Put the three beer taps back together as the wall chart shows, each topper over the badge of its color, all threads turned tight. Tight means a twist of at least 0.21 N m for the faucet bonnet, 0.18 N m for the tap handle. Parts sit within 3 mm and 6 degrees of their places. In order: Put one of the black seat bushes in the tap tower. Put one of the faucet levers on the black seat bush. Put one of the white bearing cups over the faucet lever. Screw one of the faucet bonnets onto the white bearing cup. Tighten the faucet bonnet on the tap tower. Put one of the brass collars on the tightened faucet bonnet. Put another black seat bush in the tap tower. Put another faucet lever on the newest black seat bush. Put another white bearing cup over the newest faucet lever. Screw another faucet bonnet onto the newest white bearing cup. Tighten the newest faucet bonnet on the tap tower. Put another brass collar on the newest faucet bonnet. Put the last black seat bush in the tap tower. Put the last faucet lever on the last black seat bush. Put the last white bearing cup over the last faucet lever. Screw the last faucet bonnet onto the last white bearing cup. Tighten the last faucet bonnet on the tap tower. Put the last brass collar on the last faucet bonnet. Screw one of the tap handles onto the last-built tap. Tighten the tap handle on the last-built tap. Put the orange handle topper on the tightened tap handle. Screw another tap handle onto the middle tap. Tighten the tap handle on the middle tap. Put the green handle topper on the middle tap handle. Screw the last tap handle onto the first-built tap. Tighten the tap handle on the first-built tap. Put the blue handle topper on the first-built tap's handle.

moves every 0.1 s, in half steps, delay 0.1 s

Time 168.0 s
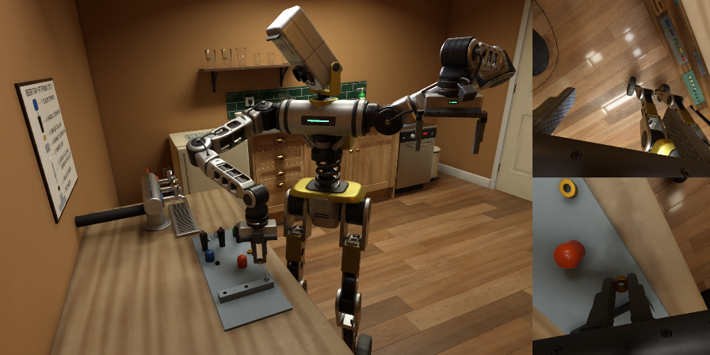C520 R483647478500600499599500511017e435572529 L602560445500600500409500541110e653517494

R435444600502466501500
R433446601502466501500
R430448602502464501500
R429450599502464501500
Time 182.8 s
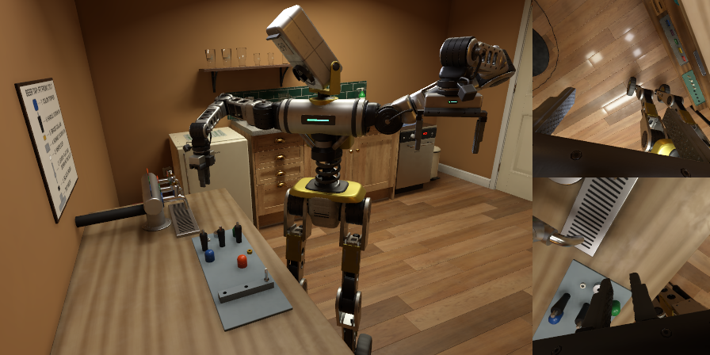C520 R436620556499600500539500592022e443550623 L602560445500600500409500541110e654517494

R573524395
R572524392500502500500
R571522390
R567520388
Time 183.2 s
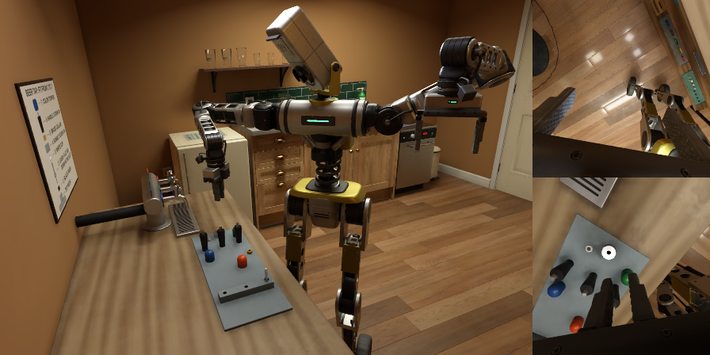C520 R452625532500600501540499592019e424556592 L602559445500600500409500541110e653517494

R565520388498502499500e473526338
R563520387e493520342
R562518386e511520350
R562518384
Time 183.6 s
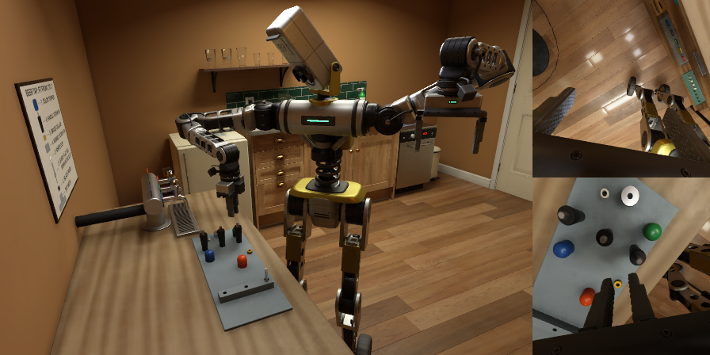C520 R467630508500600501541499591019e422562557 L602560445500600500409500541110e653517494

R560516384
R557516382498502499500
R555518382
R552518383
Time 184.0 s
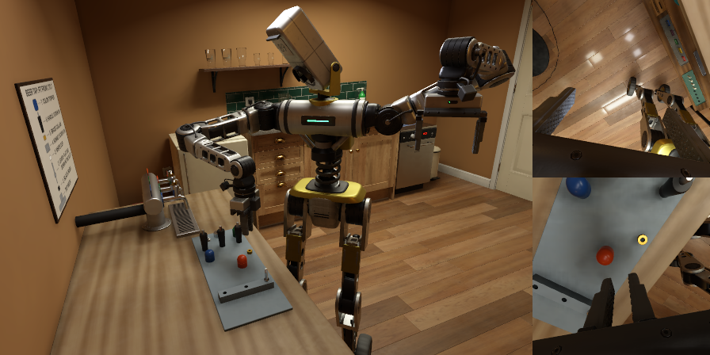C520 R478633485500600501542500591019e429565536 L602560445500600500409500541110e653517494

R545518391
R538518403
R526516431498502499500
R513514460
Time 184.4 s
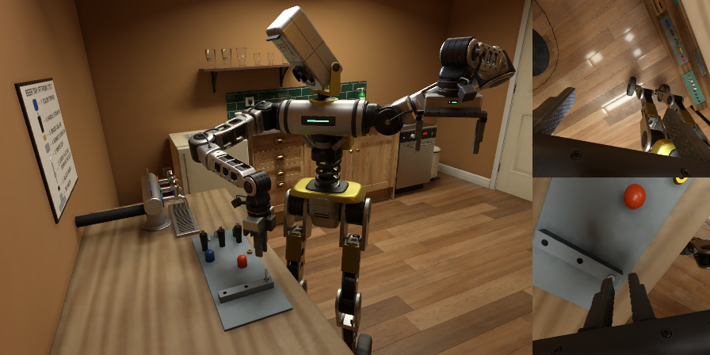C520 R490638460500600501542499591019e447570515 L602560445500600500409500541110e653517494

R502510484
R500504496
hold
hold
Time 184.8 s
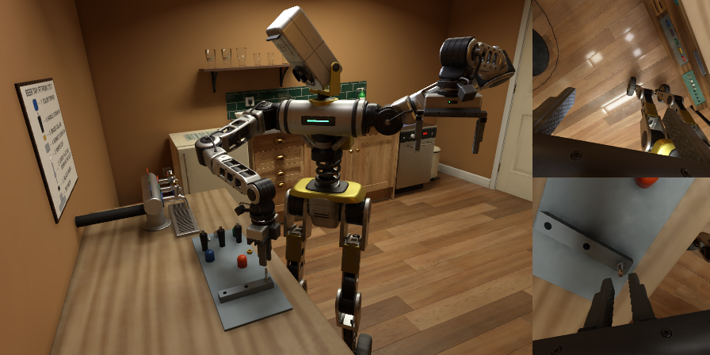C520 R491639456500600500543500590019e449571513 L602560445500600500409500541110e653517494

R498520499
R496538499
R498542499
R500538500
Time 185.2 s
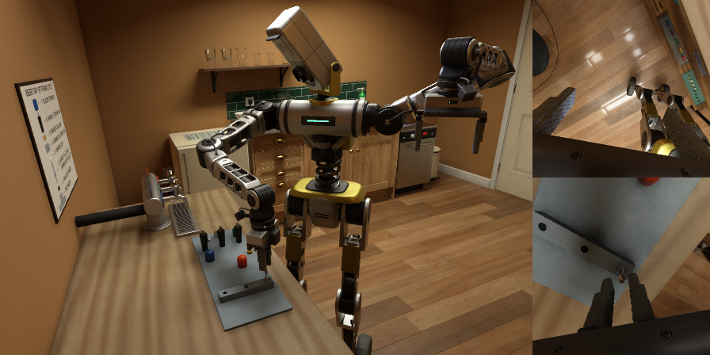C520 R491646456500600500543500590019e450574513 L602560445500600500409500541110e653517494

R500522500
hold
hold
R500500500500500500481
hold
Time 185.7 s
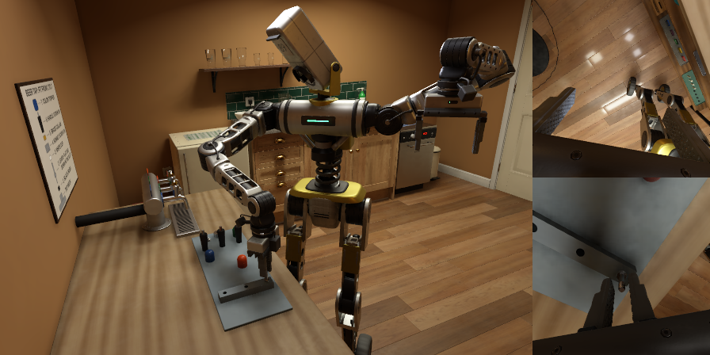C520 R491649456500600500543500590019e451575513 L602560445500600500409500541110e653517494

hold
hold
hold
hold
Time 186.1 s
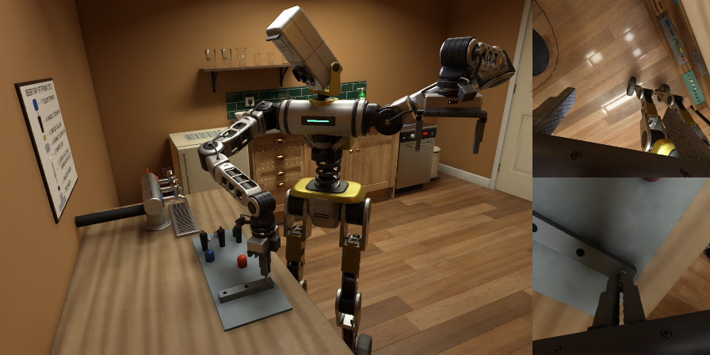C520 R491649456500600500543500590007e451575513 L602560445500600500409500541110e653517494

R500486500
R499468504
R490448520
R480434542
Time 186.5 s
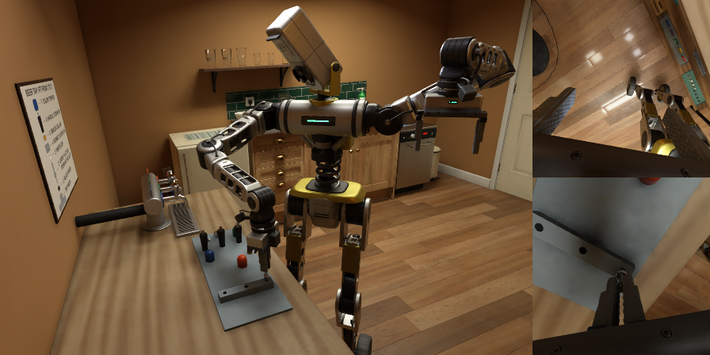C520 R490642458500600500543500590007e448572515 L602560445500600500409500541110e653517494

R466434568500498500500
R454442590
R445450601502498501500
R445454603
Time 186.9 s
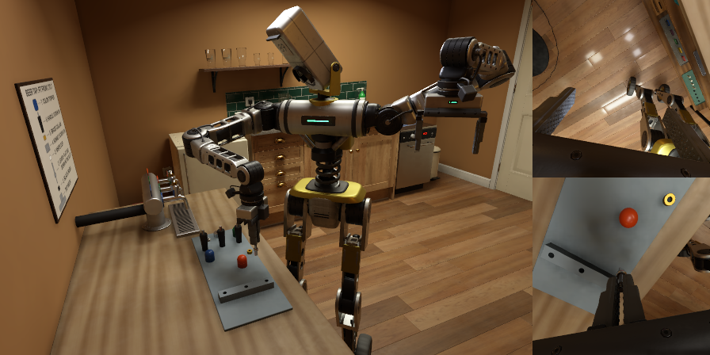C520 R480629476500600499542501591007e433565530 L602560445500600500409500541110e653517494

R443458602
R440460604e451470614
R436462602502498501500e461470622
R436466602e473476631
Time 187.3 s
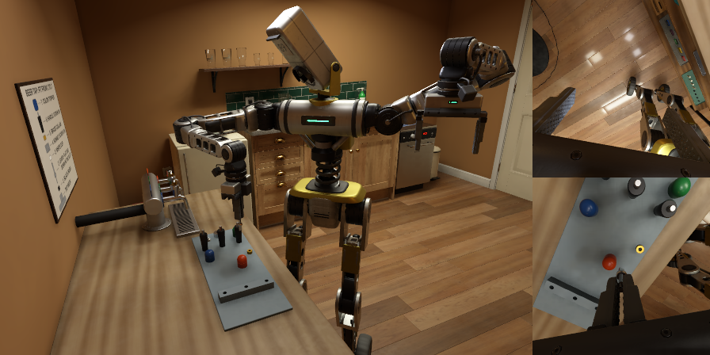C520 R467620498500600499541501591007e422558555 L602560445500600500409500541110e653517494

R436468602e488482636
R433468601
R430470602503498499500
R431470600
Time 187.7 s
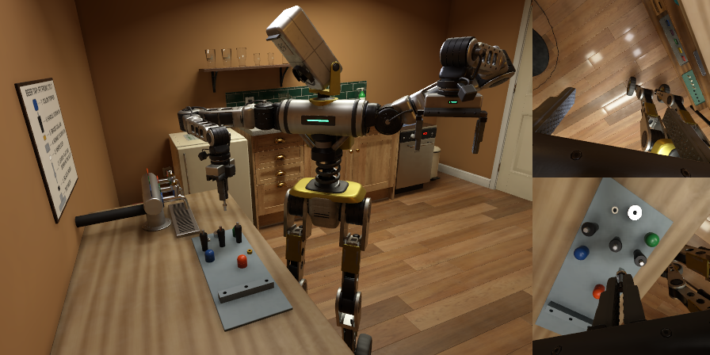C520 R452613521500600499540501592007e422555586 L602560445500600500409500541110e654517494

R431472600
R429474599e560498625
R425474598500498500500e568504611
R423476597e573506596
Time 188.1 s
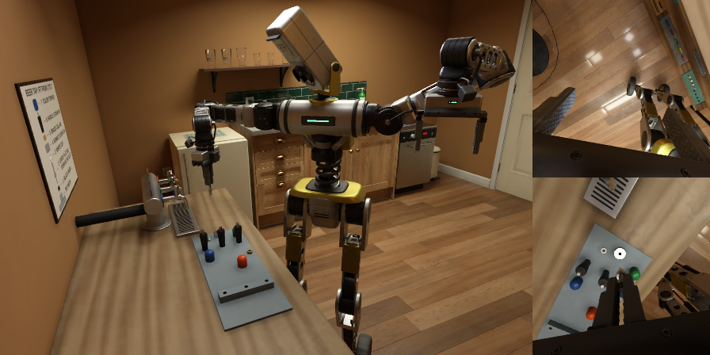C520 R439607540500600500540500592007e431554609 L602560445500600500409500541110e653517494

R423478597e569504577
R424478595502498501500e561504559
R422480595e550502542
R420482594e541500532
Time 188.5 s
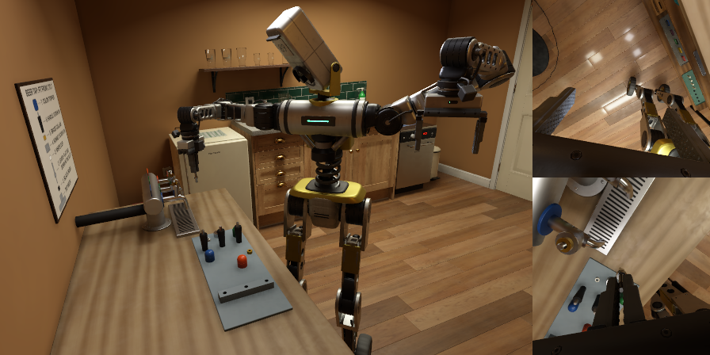C520 R420602564501600500538500592007e449555629 L602560445500600500409500541110e653517494

R418482593e530502522
R416484593501498503500e519498513
R415486590e509498505
R416488588e496484499 Le500498500
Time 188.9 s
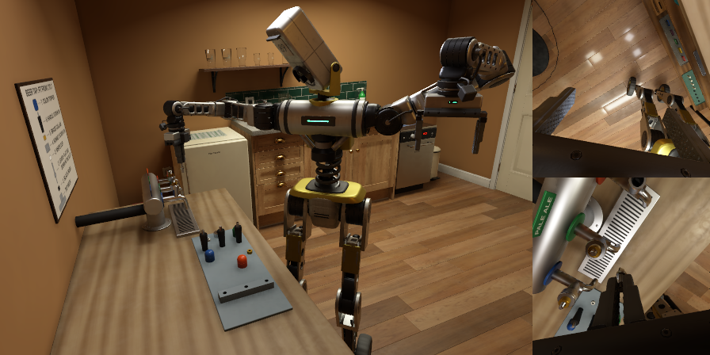C520 R401598584500600499538501593007e454555632 L602560445500600500409500541110e653517494

R421490581502498501500e488472491
R428492567
R447494546
R467498526
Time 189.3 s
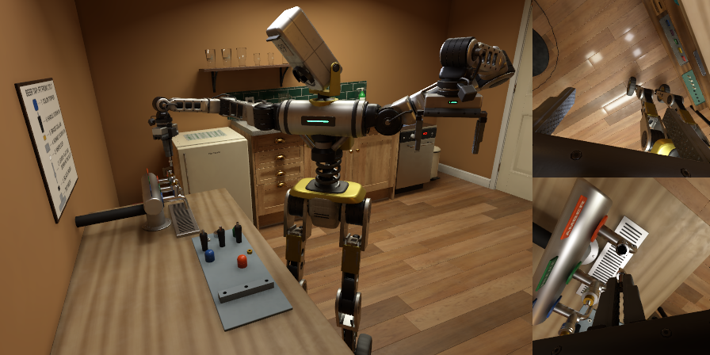C520 R387596599501600499537500593007e451551630 L602560445500600500409500541110e653517494

R483500511
hold
hold
hold
hold
